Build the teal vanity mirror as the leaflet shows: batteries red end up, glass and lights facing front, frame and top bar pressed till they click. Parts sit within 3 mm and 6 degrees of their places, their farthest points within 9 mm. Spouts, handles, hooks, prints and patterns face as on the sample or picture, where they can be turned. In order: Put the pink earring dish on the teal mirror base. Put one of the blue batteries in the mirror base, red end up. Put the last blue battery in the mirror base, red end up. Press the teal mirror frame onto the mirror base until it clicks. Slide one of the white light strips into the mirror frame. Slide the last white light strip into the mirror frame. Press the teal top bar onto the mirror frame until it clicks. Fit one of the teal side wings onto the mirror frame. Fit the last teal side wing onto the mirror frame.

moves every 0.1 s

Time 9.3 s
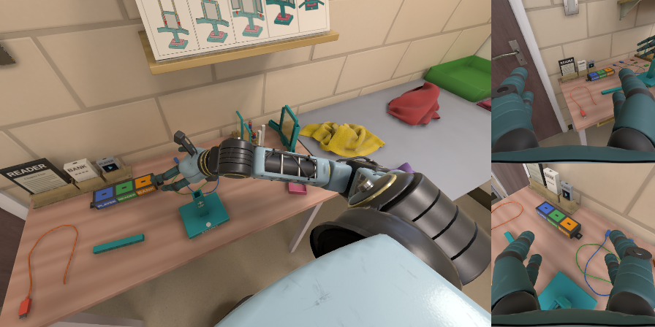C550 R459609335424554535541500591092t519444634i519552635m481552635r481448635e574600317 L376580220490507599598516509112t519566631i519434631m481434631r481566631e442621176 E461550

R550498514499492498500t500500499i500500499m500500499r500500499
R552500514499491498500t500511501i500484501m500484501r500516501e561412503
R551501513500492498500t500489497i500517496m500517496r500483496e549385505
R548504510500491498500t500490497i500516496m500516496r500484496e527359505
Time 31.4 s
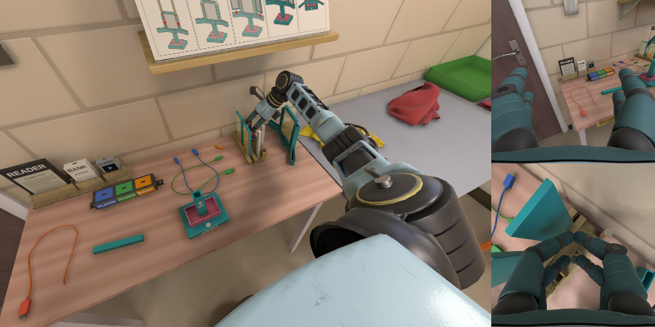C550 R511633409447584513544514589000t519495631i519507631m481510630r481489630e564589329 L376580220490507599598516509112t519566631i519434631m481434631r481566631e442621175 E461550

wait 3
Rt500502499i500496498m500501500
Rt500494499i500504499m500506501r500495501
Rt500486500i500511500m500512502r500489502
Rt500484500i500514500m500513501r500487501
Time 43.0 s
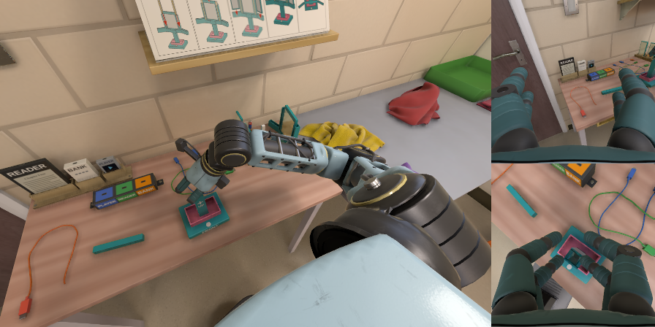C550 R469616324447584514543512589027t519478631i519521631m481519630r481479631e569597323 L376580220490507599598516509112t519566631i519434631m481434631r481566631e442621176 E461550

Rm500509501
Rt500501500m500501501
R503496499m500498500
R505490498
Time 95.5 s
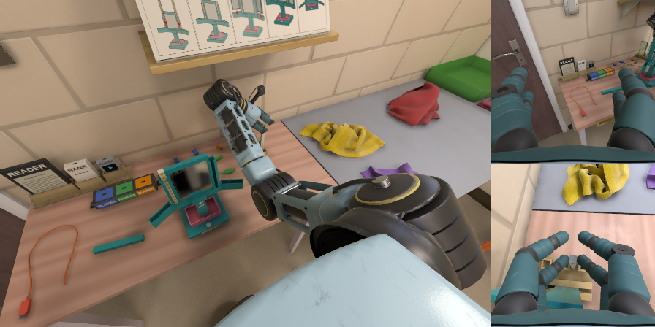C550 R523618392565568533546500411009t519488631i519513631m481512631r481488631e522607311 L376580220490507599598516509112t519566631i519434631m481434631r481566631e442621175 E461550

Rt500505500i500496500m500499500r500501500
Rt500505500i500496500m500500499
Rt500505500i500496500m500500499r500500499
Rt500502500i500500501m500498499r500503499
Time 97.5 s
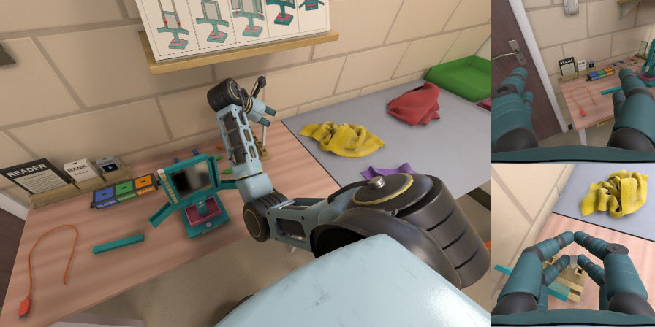C550 R522608391555564553569500427000t519495630i519508631m481511632r481489632e517612301 L376580220490507599598516509112t519566631i519434631m481434631r481566631e442621176 E461550

hold
R501499499500497500500
R501499498501494499500
R500498497501491499500
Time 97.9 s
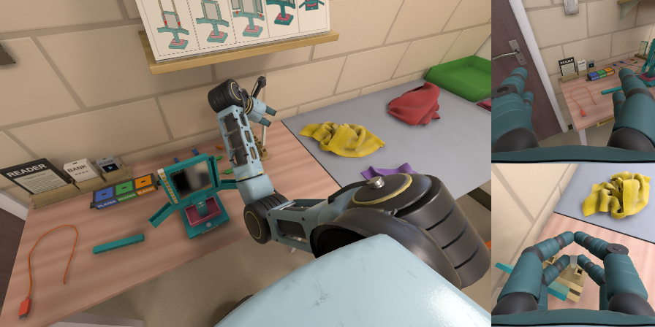C550 R522608391554564555572500430000t519495630i519508631m481511632r481489632e518612300 L376580220490507599598516509112t519566631i519434631m481434631r481566631e442621175 E461550

R500498495501488499500
R500497494501484499500
R500497492501480499500
R500496490501478499500
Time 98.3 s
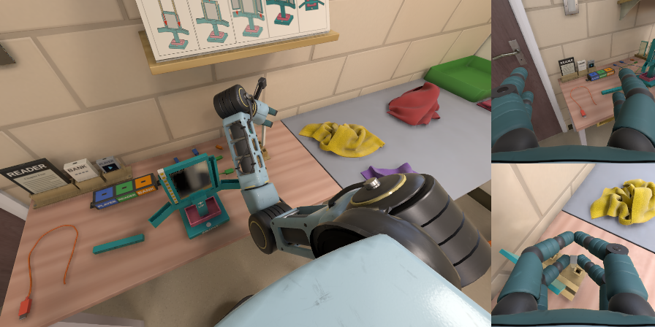C550 R522607389544563564582500443000t519495630i519508631m481511632r481489632e520615296 L376580220490507599598516509112t519566631i519434631m481434631r481566631e442621176 E461550

R499495489501476499500
R499494488501475500500
R498493488501474500500e520512484
R498491487501474500500e521510486
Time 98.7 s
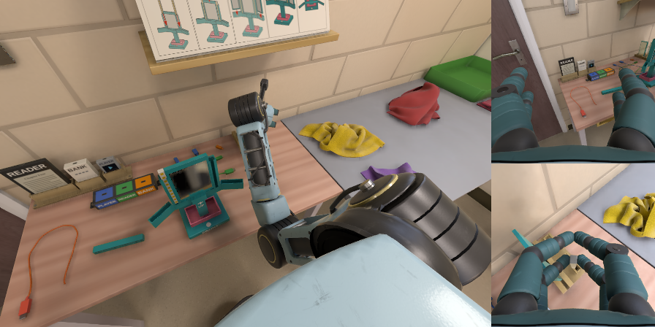C550 R520606386526562574594500467000t519495630i519508631m481511632r481489632e525620290 L376580220490507599598516509112t519566631i519434631m481434631r481566631e442621176 E461550

R498490486501474500500e521509488
R497490485500474500500
R497489485500474500500
R497488484499474500500
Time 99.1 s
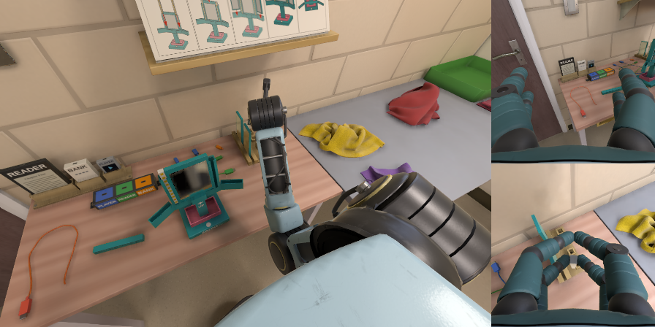C550 R519603382504562579600500494000t519495630i519508631m481511632r481489632e531622286 L376580220490507599598516509112t519566631i519434631m481434631r481566631e442621176 E461550

R496487483499474500500
R496486483499474500500
R496485482499474500500
R495484482499474500500e511500509
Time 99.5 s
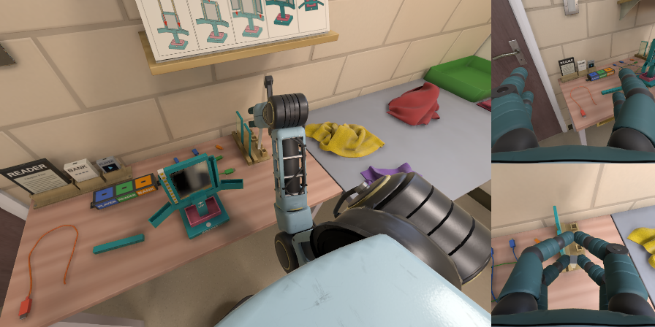C550 R516599376483563576598500522000t519495630i519508631m481511632r481489632e535623286 L376580220490507599598516509112t519566631i519434631m481434631r481566631e442621176 E461550

R495484481499474500500
R494483481499474499500
R494482480499474499500
R493481480498473499500
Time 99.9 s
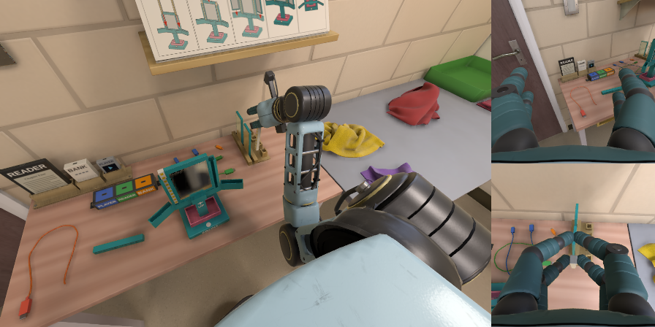C550 R514594370463563568588499548000t519495630i519508631m481511632r481489632e537622290 L376580220490507599598516509112t519566631i519434631m481434631r481566631e442621176 E461550

R492480480498473499500
R491480479498474499500e509491528
R491479479498474499500e525490531
R490479479498474499500e541488533
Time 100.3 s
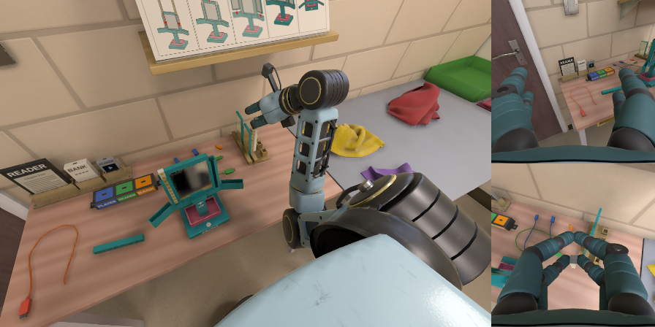C550 R510587363447565554571499571000t519495630i519508631m481511632r481489632e540620298 L376580220490507599598516509112t519566631i519434631m481434631r481566631e442621176 E461550

R490478478498474499500e547484533
R490478478498474499500i500497498e545481532
R489478477498474499500e538479530
R488478477498473499500e530477529
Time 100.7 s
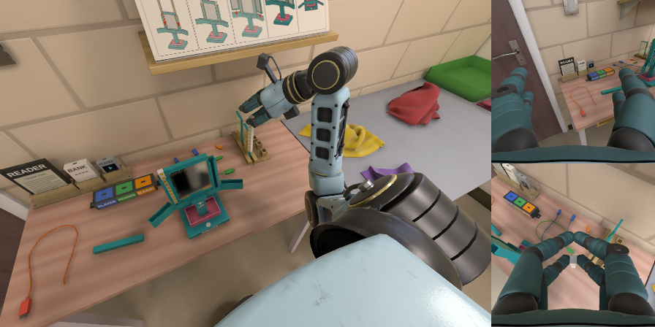C550 R506581356436567537549499587000t519495630i519508630m481511632r481489632e553615308 L376580220490507599598516509112t519566631i519434631m481434631r481566631e442621176 E461550

R486477477498473499500e526475528
R485477477499473499500i500497499e525473527
R485476477499474499500e526470526
R485477477499474499500e527467525
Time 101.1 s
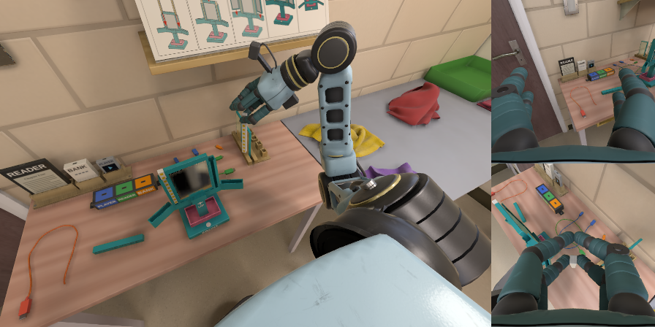C550 R501574349429568517522499597000t519495630i519508630m481511632r481489632e561607316 L376580220490507599598516509112t519566631i519434631m481434631r481566631e442621176 E461550

R484476477499474500500e526464524
R483477477499474500500e525462522
R483477477499474500500e522460521
R482477477499474500500e518457521
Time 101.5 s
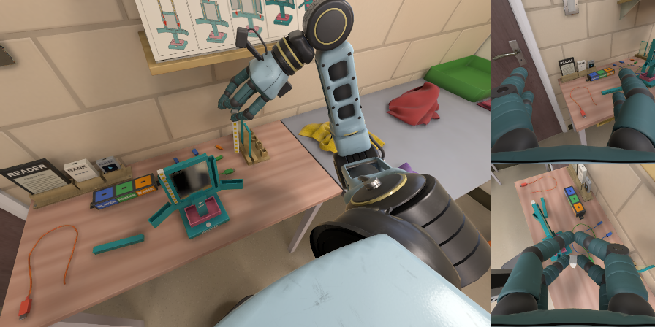C550 R496568342428569499498499600000t519495630i519508630m481511632r481489632e569595323 L376580220490507599598516509112t519566631i519434631m481434631r481566631e442621176 E461550

R482477477499474500500e513457520
R481478478499475500500e506459519
R481479478499477500500e498464518
R482481480499479501500e490470516
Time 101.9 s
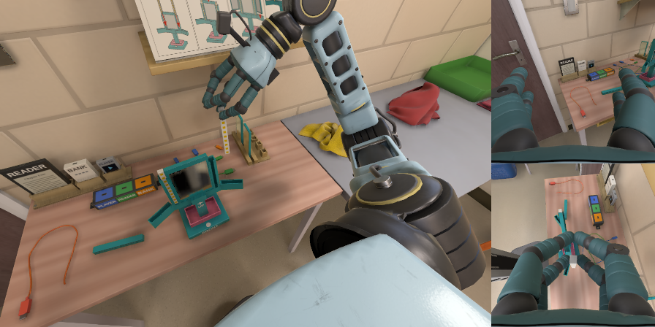C550 R489561334432570477467499595000t519495630i519508630m481511632r481489632e572583329 L376580220489507599598516509112t519566631i519434631m481434631r481566631e442621176 E461550

R484483482499481501500e484480514
R486486485499483501500
R488489487499486501500
R490493489499489501500e485496506
